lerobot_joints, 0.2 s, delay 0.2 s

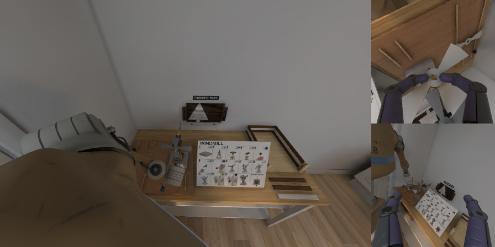R joints 41 56 -15 84 -84 53 104, 383 -260 546, 5 100 -7, 96 -3 30, 126, tips 0 -74 146, 0 74 147. L joints 3 46 -59 116 6 -101 -10, 233 387 155, 17 54 -83, -46 78 42, 19, tips 0 20 131, 0 -16 131. Torso joints 696. Base. Head 48 41. Camera 71 62 814, 50 56 -66, 74 -67 0
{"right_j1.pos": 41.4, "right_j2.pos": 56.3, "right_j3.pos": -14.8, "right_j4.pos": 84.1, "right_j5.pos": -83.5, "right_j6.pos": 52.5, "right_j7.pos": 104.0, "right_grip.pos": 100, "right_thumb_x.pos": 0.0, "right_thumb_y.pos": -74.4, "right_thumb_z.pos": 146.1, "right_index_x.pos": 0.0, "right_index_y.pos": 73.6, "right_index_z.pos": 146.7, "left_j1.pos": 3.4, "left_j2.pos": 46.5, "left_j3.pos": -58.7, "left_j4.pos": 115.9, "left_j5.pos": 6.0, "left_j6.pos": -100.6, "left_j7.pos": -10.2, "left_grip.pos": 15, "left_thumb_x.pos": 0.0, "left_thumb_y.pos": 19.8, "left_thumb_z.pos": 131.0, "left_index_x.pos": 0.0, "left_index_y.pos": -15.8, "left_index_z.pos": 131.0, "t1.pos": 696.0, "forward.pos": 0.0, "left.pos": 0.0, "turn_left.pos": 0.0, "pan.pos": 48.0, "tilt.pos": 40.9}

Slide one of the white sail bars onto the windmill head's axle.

{"right_j1.pos": 41.3, "right_j2.pos": 56.4, "right_j3.pos": -14.7, "right_j4.pos": 84.2, "right_j5.pos": -83.5, "right_j6.pos": 52.6, "right_j7.pos": 104.0, "right_grip.pos": 100, "right_thumb_x.pos": 0.0, "right_thumb_y.pos": -74.4, "right_thumb_z.pos": 146.1, "right_index_x.pos": 0.0, "right_index_y.pos": 73.6, "right_index_z.pos": 146.8, "left_j1.pos": 30.5, "left_j2.pos": 55.3, "left_j3.pos": -90.5, "left_j4.pos": 126.9, "left_j5.pos": -22.6, "left_j6.pos": -104.3, "left_j7.pos": 49.8, "left_grip.pos": 3, "left_thumb_x.pos": 0.0, "left_thumb_y.pos": 7.4, "left_thumb_z.pos": 124.3, "left_index_x.pos": 0.0, "left_index_y.pos": 3.2, "left_index_z.pos": 119.9, "t1.pos": 695.9, "forward.pos": 0.0, "left.pos": 0.1, "turn_left.pos": 0.0, "pan.pos": 47.9, "tilt.pos": 40.9}
